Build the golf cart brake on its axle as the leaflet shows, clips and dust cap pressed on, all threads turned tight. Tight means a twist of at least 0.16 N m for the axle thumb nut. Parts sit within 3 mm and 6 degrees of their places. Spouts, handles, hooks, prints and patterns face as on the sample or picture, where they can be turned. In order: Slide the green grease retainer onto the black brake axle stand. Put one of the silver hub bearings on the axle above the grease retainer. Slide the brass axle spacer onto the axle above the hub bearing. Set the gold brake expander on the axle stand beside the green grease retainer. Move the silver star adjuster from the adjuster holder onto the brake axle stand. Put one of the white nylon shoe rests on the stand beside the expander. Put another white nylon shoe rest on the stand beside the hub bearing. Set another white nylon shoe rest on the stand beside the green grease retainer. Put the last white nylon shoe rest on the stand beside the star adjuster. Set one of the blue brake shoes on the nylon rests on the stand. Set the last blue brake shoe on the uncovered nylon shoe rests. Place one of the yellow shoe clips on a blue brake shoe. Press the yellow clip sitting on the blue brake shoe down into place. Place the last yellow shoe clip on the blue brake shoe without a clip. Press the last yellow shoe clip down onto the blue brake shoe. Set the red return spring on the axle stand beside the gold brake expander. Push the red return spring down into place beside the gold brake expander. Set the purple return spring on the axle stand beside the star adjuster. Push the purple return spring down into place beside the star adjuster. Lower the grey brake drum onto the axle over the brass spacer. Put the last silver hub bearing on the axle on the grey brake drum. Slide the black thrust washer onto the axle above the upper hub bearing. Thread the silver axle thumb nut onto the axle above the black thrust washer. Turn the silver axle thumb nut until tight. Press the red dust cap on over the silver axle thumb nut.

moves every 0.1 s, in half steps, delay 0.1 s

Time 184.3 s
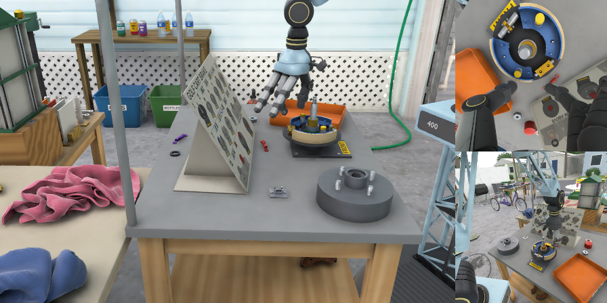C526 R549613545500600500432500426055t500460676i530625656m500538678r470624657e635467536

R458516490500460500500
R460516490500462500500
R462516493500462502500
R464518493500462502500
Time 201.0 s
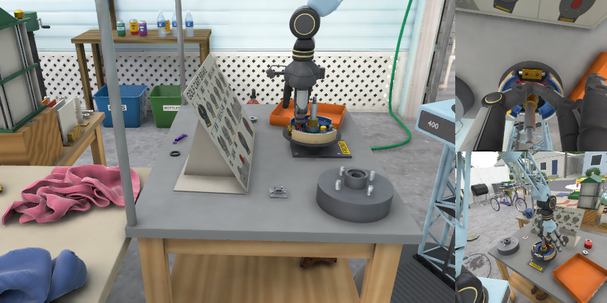C526 R555619535500600499503501600000t500493673i530610669m500509675r470606671e633467521

R502526502t500498503i500515488m500500503
R502516502
R502506500
R502498500m500497501
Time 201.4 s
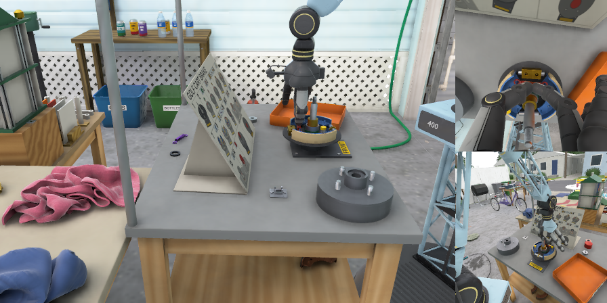C526 R555618536500600499503501600000t500492675i530624658m500510677r470624658e634467521

R502488500t500491501m500504500
R500476500t500489500m500507500
R492454502t500487500m500511500
R482430503t500487500m500512500
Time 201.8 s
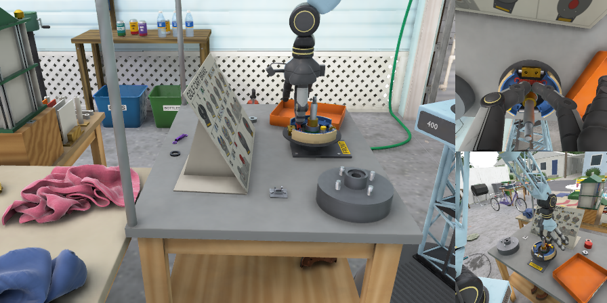C526 R555615536501600499503501600007t500484676i530624657m500514678r470625657e637465521

R464416509t500488500m500512500
R443412514t500488500m500512500
R425422517t500488500m500512500
R411434521500504500500t500487500m500512500
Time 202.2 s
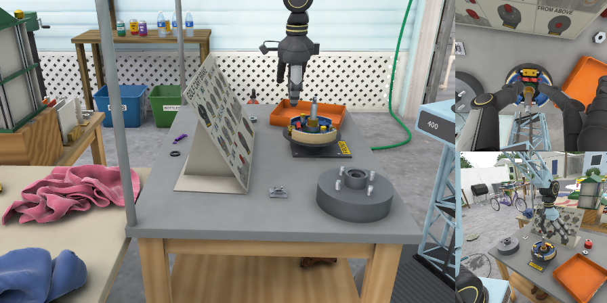C526 R546597538500600500503500600034t500470676i530624657m500528678r470625657e639464521

R403444522500506500500
R399450522500508500500
R397454520500508500500e434530511
R395458520500510502500
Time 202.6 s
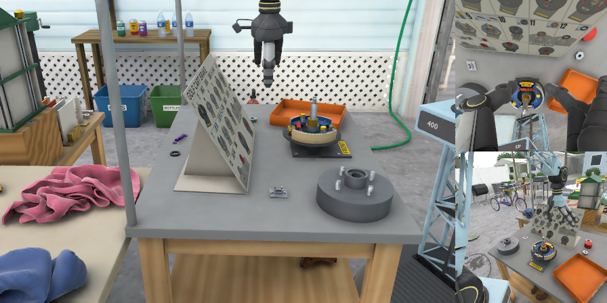C526 R525585542501600500508500600055t500460676i530624657m500538678r470625657e627470522

R393460522500510502500
R393462522500508502500
R393462522500508502500
R393464522500510502500
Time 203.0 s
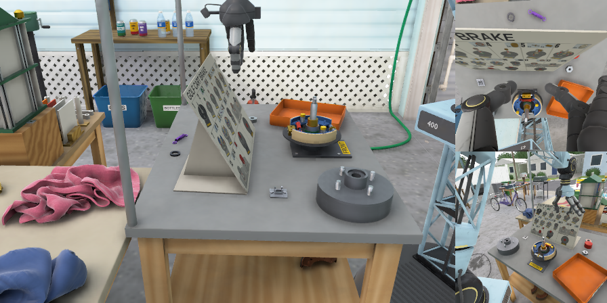C526 R503576546500600499514500599056t500459676i530624657m500538678r470625657e610479524

R395466520500510500500
R401468518500508500500
R409472520500506502500
R423476519500506502500
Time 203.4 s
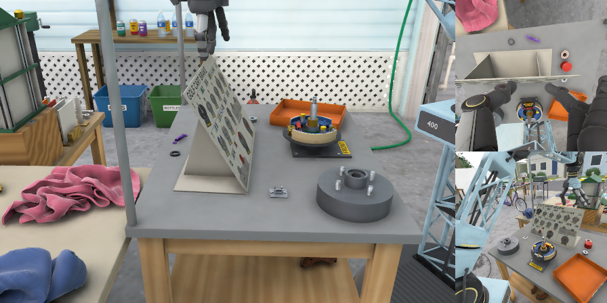C526 R482568550501600499521500598056t500459676i530624657m500538678r470625657e592494527

R433482515500506502500
R438486512500506502500
R445514512500508502500
R455562512500510500500
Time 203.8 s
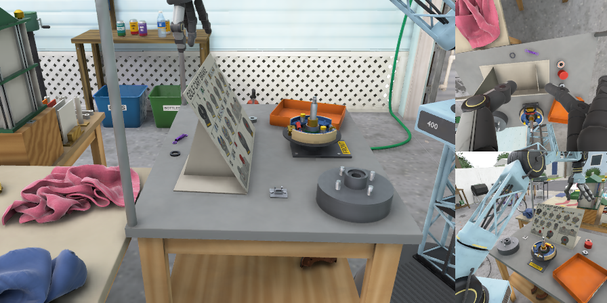C526 R468564553500600499526501597056t500459676i530624657m500538678r470625657e579510531

R470598509500510500500
R482612505500510500500
R492614502500512502500
R494616502500512502500
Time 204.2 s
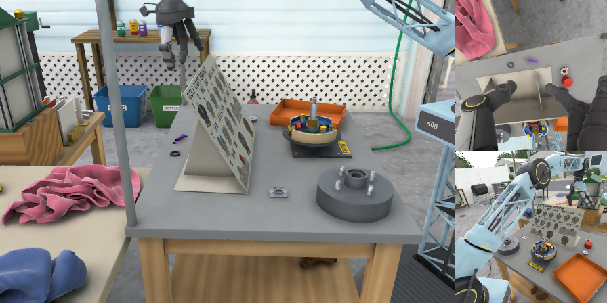C526 R462584555501600499533500594056t500459676i530625657m500538678r470625657e575517531

R496616502502510502500
R498614502502510502500
R500612500500510502500
R500610500500510500500e484528503
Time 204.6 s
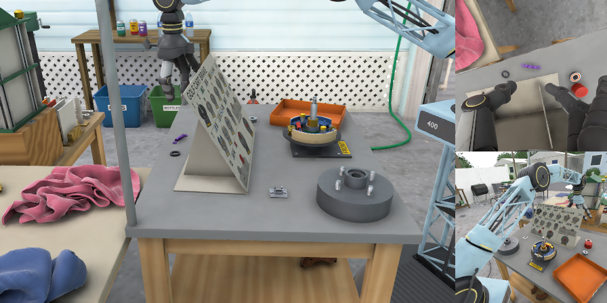C526 R462609555500600500540500592056t500459676i530625657m500538678r470625657e572521530

R500596500500510500500
R500574500
R500550500502504502500
R500534500
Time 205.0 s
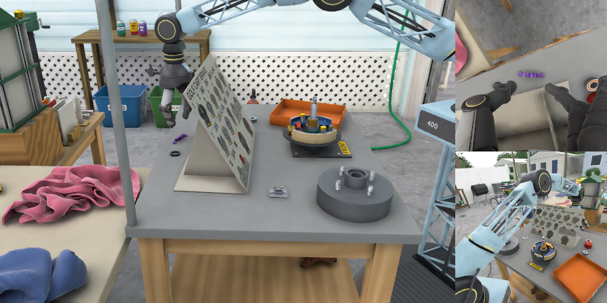C526 R462627555500600499545501589056t500459676i530625657m500538678r470625657e569526530

R500522500
R500514500
R500508500
hold
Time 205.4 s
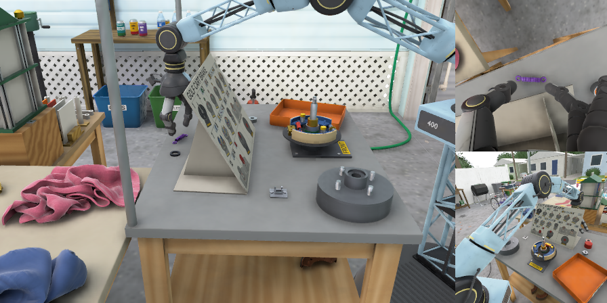C526 R461632555500600500546500589056t500459676i530625657m500538678r470625657e569527530

hold
R500500498
hold
R500500500
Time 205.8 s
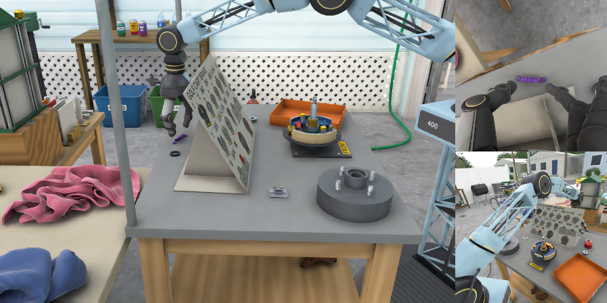C526 R461632555500600500546500589056t500459676i530625657m500538678r470625657e569527530

hold
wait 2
R500508500
R500516500
R500524500
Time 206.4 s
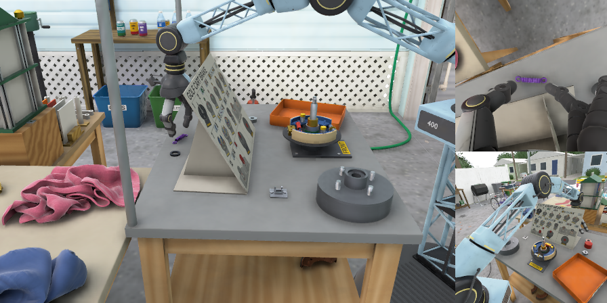C526 R461633555500600500546500589056t500459676i530625657m500538678r470625657e568528530

R500526500
R500522500
R500516500
R500508500
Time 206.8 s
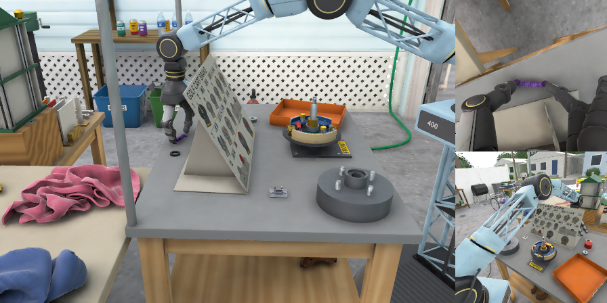C526 R461638555500600500546500589056t500459676i530625657m500538678r470625657e567530530

hold
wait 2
Rt500502500m500499500
Rt500506500m500495500
hold
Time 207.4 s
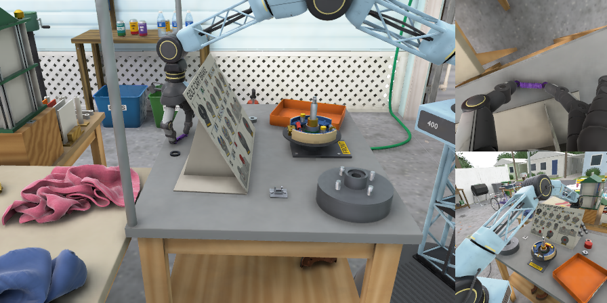C526 R461639555500600500546500589054t500460676i530625657m500537678r470625657e567530530

Rt500506499
Rt500506499m500500501
Rt500503499m500498500
Rt500506499i500496503m500492499r500498502
R502502500498500500500t500509498i500493506m500486497r500493506
